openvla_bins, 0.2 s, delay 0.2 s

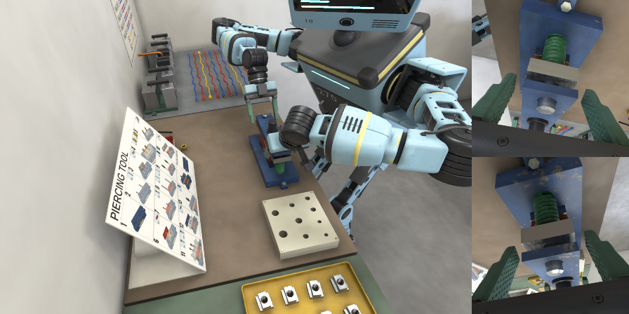R 100 -138 1002, 17 98 10, 98 -18 10, 77. L 137 -17 851, -5 27 96, -98 18 -10, 77. Camera 681, -7 -75 -66

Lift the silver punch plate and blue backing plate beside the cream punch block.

128 129 128 128 128 128 178 128 128 129 128 128 128 178
